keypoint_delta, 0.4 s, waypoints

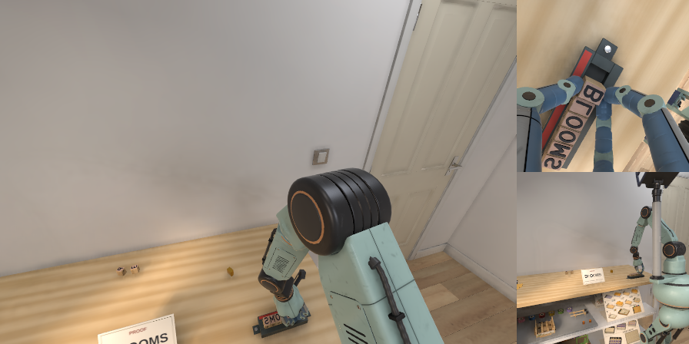R 126 719 340, 32 95 4, 27 -5 -96, 17, tips 0 -32 148, 7 5 146, -6 5 146. Base. Camera 1566, 0 46 89, 100 0 0

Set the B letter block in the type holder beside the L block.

R498506500504500486496502514t500511497i495494496m505495497 B500500500
